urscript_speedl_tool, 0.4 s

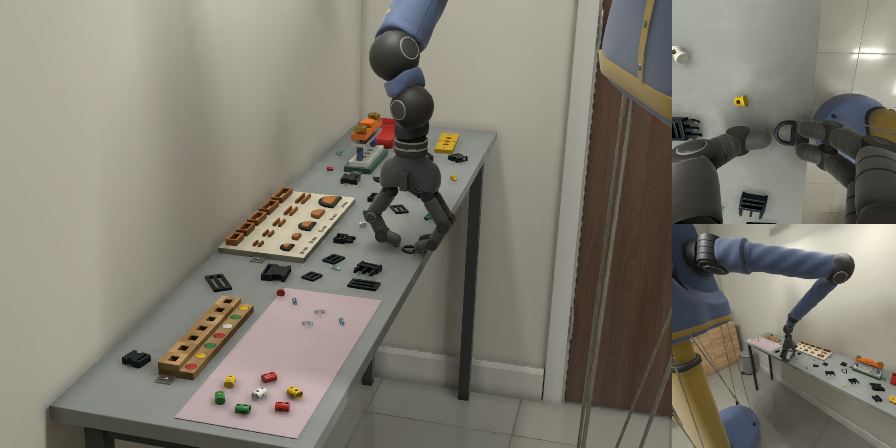R 141 715 1802, 1 100 0, 95 -1 -32, 29, tips 0 -26 159, 15 25 160, -15 25 161. Base. Camera 722, 0 35 94, 100 -1 0

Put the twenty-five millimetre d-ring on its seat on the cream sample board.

speedl(in_tool([0.000, 0.001, 0.011, 0.00, 0.00, 0.00]), a=5)
rq_move(216)
set_thumb([0.000, 0.013, 0.000])
set_index([0.000, -0.010, 0.000])
set_middle([0.000, -0.013, -0.002])
set_base([0.000, 0.000, 0.000])
